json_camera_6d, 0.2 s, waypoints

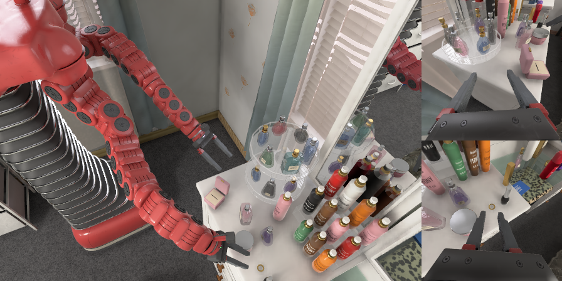R 107 371 850, 71 52 47, -19 79 -59, 28. L 52 82 1086, 70 71 9, -56 62 -55, 70. Camera 1726, -1 -62 -78
{"right": {"position": [0.107, 0.371, 0.850], "rotation": [0.673, -0.333, -0.660, -0.189, 0.786, -0.589], "gripper": 0.028}, "left": {"position": [0.052, 0.082, 1.086], "rotation": [0.452, -0.335, -0.827, -0.556, 0.618, -0.555], "gripper": 0.070}}

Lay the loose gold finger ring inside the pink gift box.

{"right": {"position": [0.112, 0.375, 0.852], "rotation": [0.666, -0.362, -0.653, -0.183, 0.769, -0.613], "gripper": 0.028}, "left": {"position": [0.052, 0.081, 1.086], "rotation": [0.451, -0.336, -0.827, -0.557, 0.618, -0.555], "gripper": 0.070}}
